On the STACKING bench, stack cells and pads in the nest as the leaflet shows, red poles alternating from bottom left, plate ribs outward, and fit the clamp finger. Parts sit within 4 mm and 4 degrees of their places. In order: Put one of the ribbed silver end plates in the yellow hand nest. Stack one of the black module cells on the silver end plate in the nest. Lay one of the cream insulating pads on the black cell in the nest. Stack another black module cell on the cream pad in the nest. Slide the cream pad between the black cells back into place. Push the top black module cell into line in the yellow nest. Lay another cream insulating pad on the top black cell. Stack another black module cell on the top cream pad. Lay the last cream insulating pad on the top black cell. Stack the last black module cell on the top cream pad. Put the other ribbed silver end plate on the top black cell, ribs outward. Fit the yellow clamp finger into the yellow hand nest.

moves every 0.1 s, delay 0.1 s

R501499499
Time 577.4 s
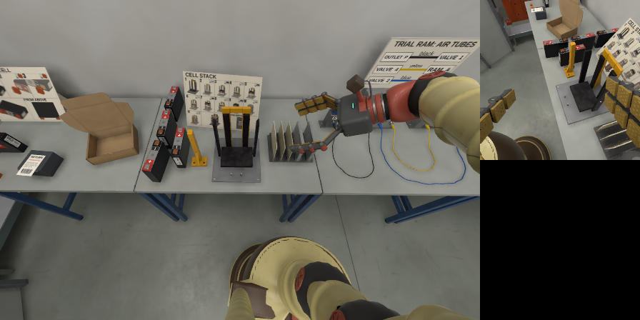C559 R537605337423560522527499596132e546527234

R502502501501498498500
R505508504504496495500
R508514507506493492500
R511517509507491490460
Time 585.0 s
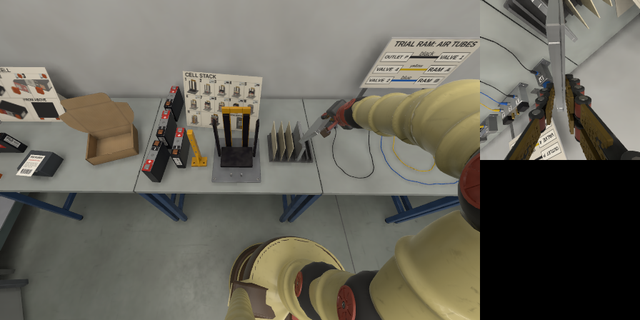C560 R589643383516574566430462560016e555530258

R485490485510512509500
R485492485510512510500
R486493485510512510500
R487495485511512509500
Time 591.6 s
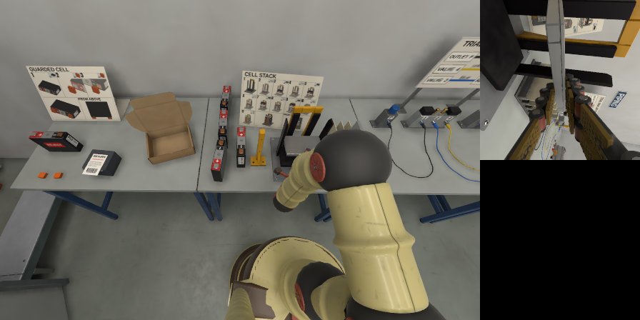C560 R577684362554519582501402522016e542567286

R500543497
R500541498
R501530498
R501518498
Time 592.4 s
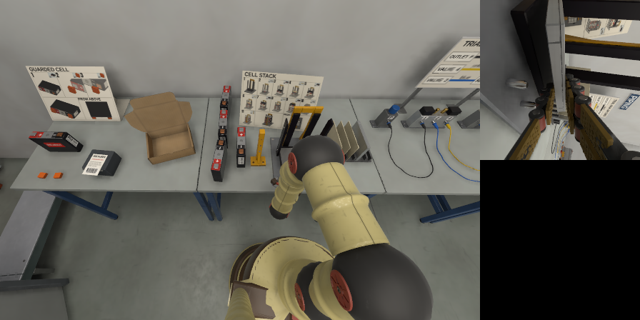C560 R577707362554520582500403523016e540590301

R501499500
hold
hold
hold
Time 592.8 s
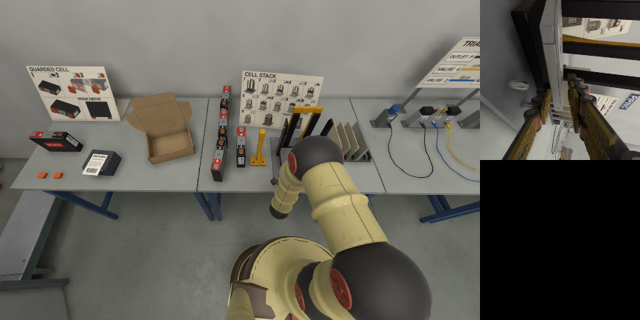C560 R577708362554519582501403523030e540590301

hold
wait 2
R501506498
R501513498
R501512499
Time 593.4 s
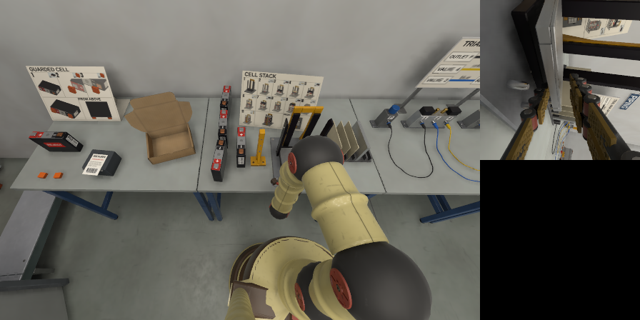C560 R577709362554519582501403522032e540591302

R500506498
R496501493
R493499487
R491498483
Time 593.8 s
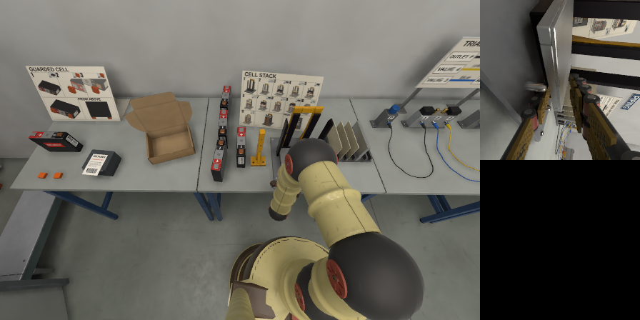C560 R576713361554519582501403522032e539595303

R491497483
R495489486
R499481490
R502482496
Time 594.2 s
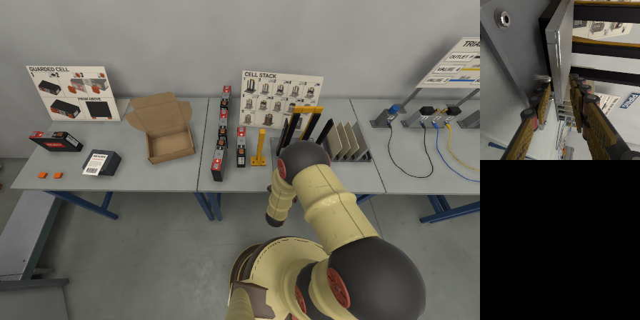C560 R573711355554519582501403523032e535594300

R502489502
R502495510
R501498515
R501499517
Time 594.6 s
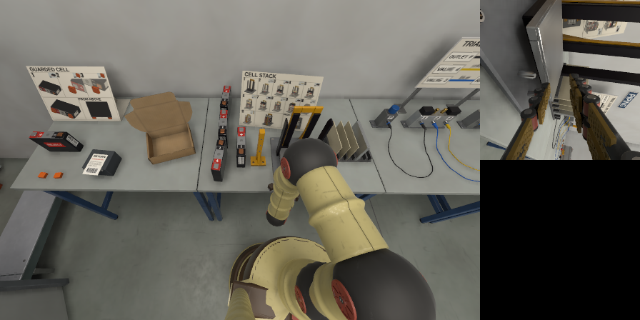C559 R573706356554519582501403523032e536589299

R500498516
R501498513
R501498510
R501499505
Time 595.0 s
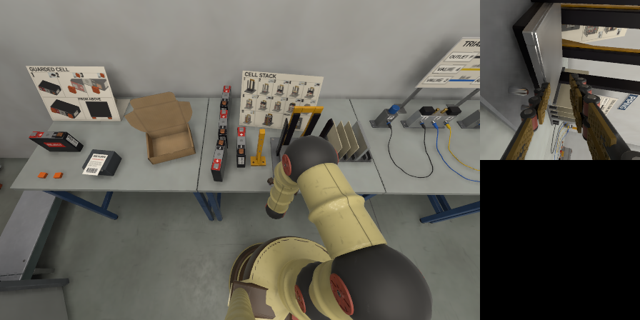C560 R573706363554519582500403523032e537589300

hold
hold
R501498500
R501498498
R501498489
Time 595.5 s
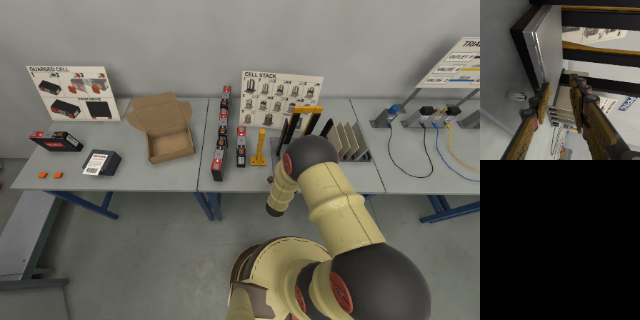C559 R573707364554520582501403523032e537589301

R500497477501500501500
R496494468499502507500
R492489466498504513533
R487485469497505516500
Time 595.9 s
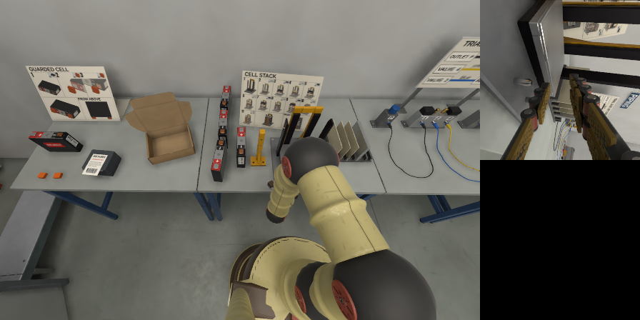C560 R572706356554522581505403523032e536586296

R483483473497506517500
R478482480498506518500
R474481485498506519500
R470480490498506518500
